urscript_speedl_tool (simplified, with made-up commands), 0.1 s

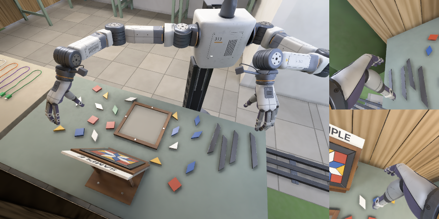R -379 557 421, 11 98 -15, -56 -7 -83, 96, tips 15 -12 123, 21 106 124, 4 106 125, -13 107 122, -28 104 102. L 368 533 401, 0 100 0, -11 0 99, 96, tips 15 12 123, 21 -106 124, 4 -106 125, -13 -107 122, -28 -104 102. Base. Camera 786, 2 78 63, 100 -3 0

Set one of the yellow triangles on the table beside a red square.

right: speedl(in_tool([-0.203, 0.110, 0.062, 0.03, -0.16, 0.43]), a=5)
right: rq_move(0)
right: set_thumb([0.000, 0.000, 0.000])
right: set_index([0.000, 0.000, 0.000])
right: set_middle([0.000, 0.000, 0.000])
right: set_ring([0.000, 0.000, 0.000])
right: set_little([0.000, 0.000, 0.000])
left: speedl(in_tool([0.000, 0.000, 0.000, 0.00, 0.00, 0.00]), a=5)
left: rq_move(0)
left: set_thumb([0.000, 0.000, 0.000])
left: set_index([0.000, 0.000, 0.000])
left: set_middle([0.000, 0.000, 0.000])
left: set_ring([0.000, 0.000, 0.000])
left: set_little([0.000, 0.000, 0.000])
set_base([0.000, 0.000, 0.00])
